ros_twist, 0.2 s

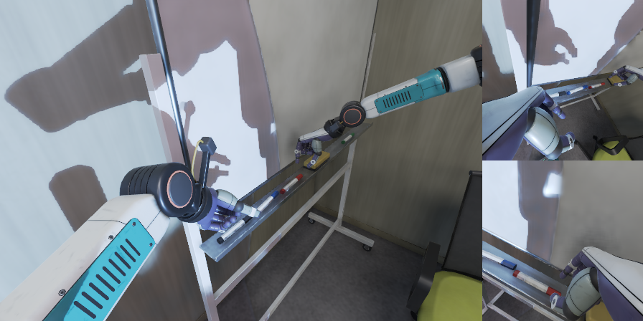R 488 -390 1030, 5 31 -95, 100 1 5, 13, tips 15 25 121, 16 71 123, 6 34 80, -8 30 73, -17 31 64. L 402 -8 1109, -49 -68 -54, -84 20 50, 12, tips 15 -26 122, 15 -70 123, 6 -36 87, -8 -31 78, -18 -32 70. Camera 150 247 1419, 63 -62 -47, -72 -69 -7

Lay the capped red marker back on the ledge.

right_twist: {linear: {x: -0.139, y: 0.073, z: 0.126}, angular: {x: 0.00, y: 0.00, z: 0.01}}
right_gripper: {position: 0.024}
right_thumb: {thumb_x: 0.000, thumb_y: -0.016, thumb_z: 0.000}
right_index: {index_x: 0.000, index_y: 0.009, index_z: 0.000}
right_middle: {middle_x: 0.001, middle_y: 0.006, middle_z: 0.013}
right_ring: {ring_x: -0.005, ring_y: 0.003, ring_z: 0.010}
right_little: {little_x: 0.000, little_y: 0.000, little_z: 0.000}
left_twist: {linear: {x: -0.001, y: -0.002, z: 0.001}, angular: {x: 0.00, y: 0.00, z: -0.01}}
left_gripper: {position: 0.013}
left_thumb: {thumb_x: 0.000, thumb_y: 0.000, thumb_z: 0.000}
left_index: {index_x: 0.000, index_y: 0.000, index_z: 0.000}
left_middle: {middle_x: 0.000, middle_y: 0.000, middle_z: 0.000}
left_ring: {ring_x: 0.000, ring_y: 0.000, ring_z: 0.000}
left_little: {little_x: 0.000, little_y: 0.000, little_z: 0.000}
